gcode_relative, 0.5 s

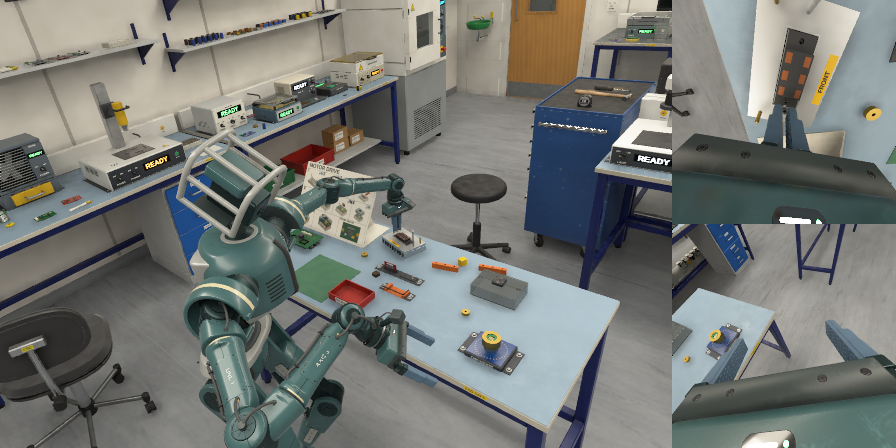R 536 -221 1072, 82 6 -57, 8 -100 0, 110. L 355 716 851, -1 0 -100, -75 -66 1, 7. Base. Camera 587 -996 1883, -24 83 -50, 97 21 -12

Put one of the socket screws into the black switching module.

T2 G91 G1 X0.3 Y-1.0 Z-13.2 A0.0 B0.0 C0.0 S4.9
